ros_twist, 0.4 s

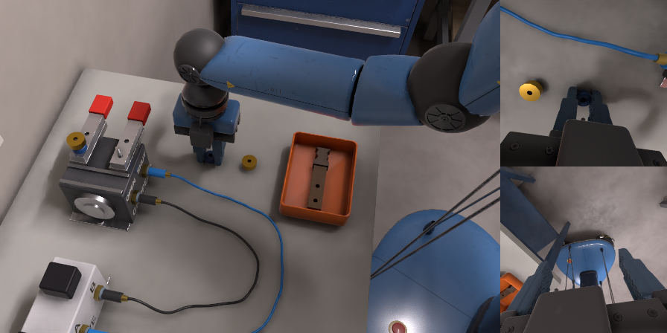R 528 -64 196, 0 0 -100, 0 -100 0, 94. L 521 326 14, -1 0 -100, 90 44 -1, 20. Base. Camera 173 690 721, 33 -45 -83, -79 -61 2

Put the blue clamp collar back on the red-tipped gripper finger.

right_twist: {linear: {x: 0.000, y: 0.000, z: 0.000}, angular: {x: 0.00, y: 0.00, z: 0.00}}
right_gripper: {position: 0.094}
left_twist: {linear: {x: 0.001, y: 0.003, z: 0.113}, angular: {x: 0.00, y: 0.00, z: 0.00}}
left_gripper: {position: 0.000}
cmd_vel: {linear: {x: 0.000, y: 0.000}, angular: {z: 0.000}}
